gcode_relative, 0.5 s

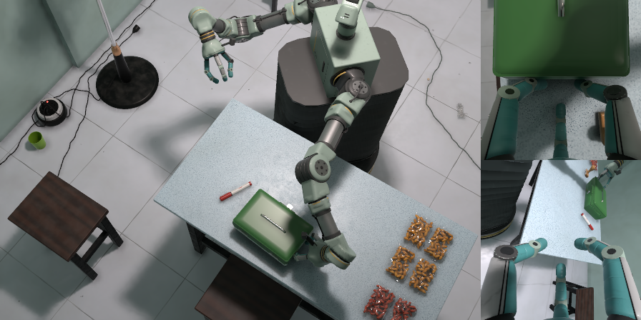R 474 -30 881, -21 77 -60, 83 46 30, 50, tips 0 -33 146, 28 17 147, -28 17 147. L 314 677 754, 30 -36 -88, -38 -89 24, 49, tips 0 32 146, 28 -17 146, -28 -17 146. Camera 627 1182 2678, -7 -43 -90, -98 20 -2

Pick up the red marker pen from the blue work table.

T1 G91 G1 X0.0 Y0.0 Z0.0 A0.0 B0.0 C0.0 S50.4
T2 G91 G1 X4.4 Y-11.3 Z66.3 A2.7 B3.7 C5.6 S50.0
T2 M100 (thumb) 0.0 -1.4 -0.1
T2 M100 (index) -1.6 0.1 -0.1
